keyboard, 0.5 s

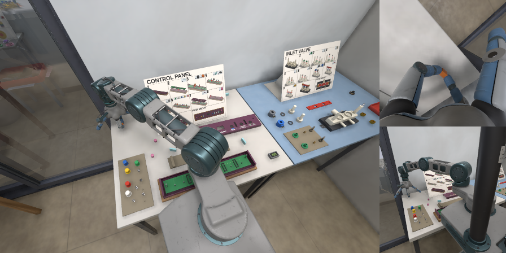R -386 737 587, 0 100 0, -34 0 94, 14, tips 0 -16 157, 120 0 141, 0 17 157, -120 0 141. Base. Head -23 52. Camera 758, 0 79 61, 100 0 0

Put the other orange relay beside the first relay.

> d13 r43 s9 e5 x14 index -8 0 5 ring 8 0 5
